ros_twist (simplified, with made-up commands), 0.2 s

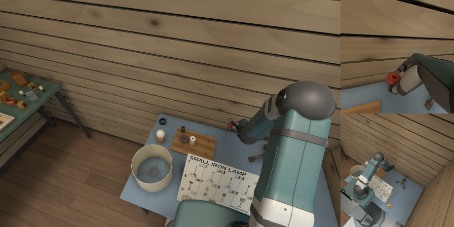R 622 26 933, 31 43 -85, 81 -59 0, 22, tips 16 21 124, 15 71 125, 7 45 63. Base. Camera 12 197 1693, 60 20 -78, 32 -95 0

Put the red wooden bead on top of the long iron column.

twist: {linear: {x: 0.010, y: -0.189, z: 0.131}, angular: {x: -0.01, y: 0.04, z: -0.34}}
gripper: {position: 0.007}
thumb: {thumb_x: 0.000, thumb_y: 0.000, thumb_z: 0.000}
index: {index_x: 0.000, index_y: 0.000, index_z: 0.000}
middle: {middle_x: 0.000, middle_y: 0.000, middle_z: 0.000}
cmd_vel: {linear: {x: 0.000, y: 0.000}, angular: {z: 0.00}}
